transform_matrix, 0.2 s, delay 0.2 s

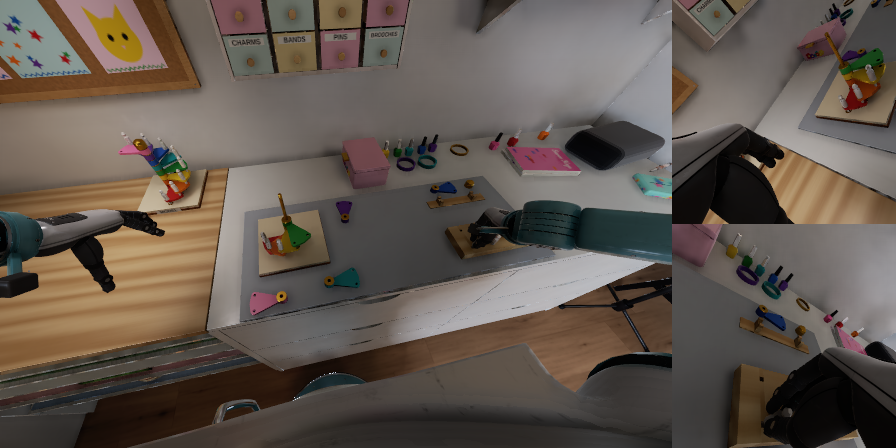R 368 -429 62, -1 0 -100, 82 -57 0, 4, tips 16 38 125, 24 55 125, 7 59 126. L 416 304 171, 0 0 -100, -91 42 0, 96, tips 15 12 123, 21 -106 124, 4 -106 125. Base. Head -12 52. Camera 131 -16 537, 60 -13 -79, -21 -98 0
right matrix: 0.572 0.820 -0.006 0.368 0.820 -0.572 -0.003 -0.429 -0.006 -0.003 -1.000 0.062; gripper: 0.004; thumb: 0.016 0.038 0.125; index: 0.024 0.055 0.125; middle: 0.007 0.059 0.126
left matrix: -0.420 -0.908 -0.002 0.416 -0.908 0.420 0.004 0.304 -0.002 0.003 -1.000 0.171; gripper: 0.096; thumb: 0.015 0.012 0.123; index: 0.021 -0.106 0.124; middle: 0.004 -0.106 0.125
base: 0.000 0.000 0.000
head: -0.209 0.906

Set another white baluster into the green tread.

right matrix: 0.502 0.865 -0.004 0.375 0.865 -0.502 -0.002 -0.383 -0.004 -0.002 -1.000 0.114; gripper: 0.000; thumb: 0.016 0.042 0.123; index: 0.023 0.054 0.125; middle: 0.006 0.057 0.125
left matrix: -0.420 -0.908 -0.002 0.416 -0.908 0.420 0.003 0.304 -0.002 0.003 -1.000 0.171
head: -0.208 0.905
